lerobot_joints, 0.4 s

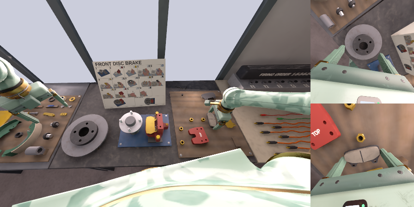R joints 62 79 -94 111 89 -70 -18, 329 -415 34, -1 1 -100, 96 -27 -1, 103. L joints 118 66 -122 107 124 -93 100, 432 366 224, -1 0 -100, 57 -82 0, 100. Torso joints 395. Base. Head -12 54. Camera 119 -16 594, 57 -12 -81, -21 -98 0
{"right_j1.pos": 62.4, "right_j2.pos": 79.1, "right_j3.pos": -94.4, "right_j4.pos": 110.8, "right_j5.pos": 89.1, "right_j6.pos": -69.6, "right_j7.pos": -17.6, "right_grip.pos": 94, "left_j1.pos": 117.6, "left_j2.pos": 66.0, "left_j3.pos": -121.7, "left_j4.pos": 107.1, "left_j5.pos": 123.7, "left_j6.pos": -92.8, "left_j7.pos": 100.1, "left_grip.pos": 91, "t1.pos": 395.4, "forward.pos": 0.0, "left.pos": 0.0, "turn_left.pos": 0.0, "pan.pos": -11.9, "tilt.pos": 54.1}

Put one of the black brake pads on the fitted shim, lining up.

{"right_j1.pos": 69.8, "right_j2.pos": 70.6, "right_j3.pos": -95.4, "right_j4.pos": 122.4, "right_j5.pos": 91.4, "right_j6.pos": -83.8, "right_j7.pos": 4.6, "right_grip.pos": 85, "left_j1.pos": 117.5, "left_j2.pos": 66.1, "left_j3.pos": -121.7, "left_j4.pos": 107.2, "left_j5.pos": 123.6, "left_j6.pos": -92.7, "left_j7.pos": 100.1, "left_grip.pos": 91, "t1.pos": 395.9, "forward.pos": -0.2, "left.pos": -0.1, "turn_left.pos": 0.0, "pan.pos": -11.9, "tilt.pos": 54.1}
